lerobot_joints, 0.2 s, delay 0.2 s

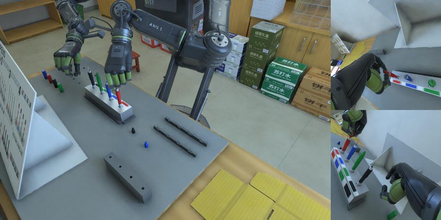R joints 63 55 -84 117 7 -36 71, 530 -112 924, 45 25 -85, 75 41 52, 10, tips 18 29 106, 18 65 108, 6 43 74, -10 40 66, -22 39 59. L joints 65 26 -62 106 31 -110 84, 523 112 955, 3 -2 -100, -90 -44 -2, 1, tips 17 -35 106, 19 -56 108, 7 -45 62, -11 -43 56, -22 -42 51. Torso joints 411. Base. Camera 917 565 1361, -62 -42 -66, -54 84 -3
{"right_j1.pos": 63.0, "right_j2.pos": 54.5, "right_j3.pos": -83.7, "right_j4.pos": 116.9, "right_j5.pos": 6.5, "right_j6.pos": -35.9, "right_j7.pos": 71.2, "right_grip.pos": 10, "right_thumb_x.pos": 18.0, "right_thumb_y.pos": 29.0, "right_thumb_z.pos": 106.1, "right_index_x.pos": 17.8, "right_index_y.pos": 64.6, "right_index_z.pos": 107.8, "right_middle_x.pos": 5.9, "right_middle_y.pos": 42.9, "right_middle_z.pos": 74.2, "right_ring_x.pos": -9.9, "right_ring_y.pos": 40.1, "right_ring_z.pos": 66.0, "right_little_x.pos": -21.6, "right_little_y.pos": 38.5, "right_little_z.pos": 59.1, "left_j1.pos": 64.6, "left_j2.pos": 25.6, "left_j3.pos": -62.4, "left_j4.pos": 106.2, "left_j5.pos": 30.7, "left_j6.pos": -109.5, "left_j7.pos": 83.9, "left_grip.pos": 1, "left_thumb_x.pos": 17.3, "left_thumb_y.pos": -34.7, "left_thumb_z.pos": 106.0, "left_index_x.pos": 18.5, "left_index_y.pos": -56.3, "left_index_z.pos": 108.0, "left_middle_x.pos": 6.6, "left_middle_y.pos": -45.4, "left_middle_z.pos": 62.4, "left_ring_x.pos": -10.5, "left_ring_y.pos": -43.4, "left_ring_z.pos": 55.7, "left_little_x.pos": -21.9, "left_little_y.pos": -41.6, "left_little_z.pos": 51.0, "t1.pos": 411.0, "forward.pos": 0.0, "left.pos": 0.0, "turn_left.pos": 0.0}

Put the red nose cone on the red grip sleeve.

{"right_j1.pos": 63.0, "right_j2.pos": 54.5, "right_j3.pos": -83.7, "right_j4.pos": 116.9, "right_j5.pos": 6.5, "right_j6.pos": -35.9, "right_j7.pos": 71.2, "right_grip.pos": 10, "right_thumb_x.pos": 18.7, "right_thumb_y.pos": 28.2, "right_thumb_z.pos": 106.4, "right_index_x.pos": 18.5, "right_index_y.pos": 65.1, "right_index_z.pos": 107.8, "right_middle_x.pos": 5.8, "right_middle_y.pos": 43.2, "right_middle_z.pos": 73.7, "right_ring_x.pos": -9.9, "right_ring_y.pos": 40.1, "right_ring_z.pos": 65.9, "right_little_x.pos": -21.2, "right_little_y.pos": 38.4, "right_little_z.pos": 59.1, "left_j1.pos": 64.1, "left_j2.pos": 25.8, "left_j3.pos": -63.0, "left_j4.pos": 106.8, "left_j5.pos": 29.3, "left_j6.pos": -109.0, "left_j7.pos": 84.5, "left_grip.pos": 0, "left_thumb_x.pos": 17.8, "left_thumb_y.pos": -41.5, "left_thumb_z.pos": 103.0, "left_index_x.pos": 19.7, "left_index_y.pos": -49.5, "left_index_z.pos": 104.2, "left_middle_x.pos": 6.6, "left_middle_y.pos": -45.4, "left_middle_z.pos": 62.3, "left_ring_x.pos": -10.3, "left_ring_y.pos": -42.9, "left_ring_z.pos": 55.7, "left_little_x.pos": -21.3, "left_little_y.pos": -41.1, "left_little_z.pos": 51.4, "t1.pos": 411.0, "forward.pos": 0.0, "left.pos": -0.2, "turn_left.pos": 0.0}
